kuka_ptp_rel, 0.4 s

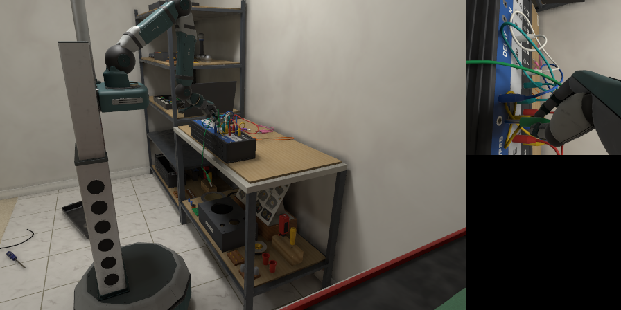R joints -9 46 141 -63 -45, 494 52 961, 48 -36 -80, 72 68 13, 2, tips 13 34 124, 16 56 125, 7 45 62. Torso joints 785. Base. Camera -73 -1338 1339, 40 85 -35, 91 -42 0

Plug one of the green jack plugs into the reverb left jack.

PTP_REL {A1 -0.04, A2 3.23, A3 -0.65, A4 -3.69, A5 0.08}
GRIP(0.0)
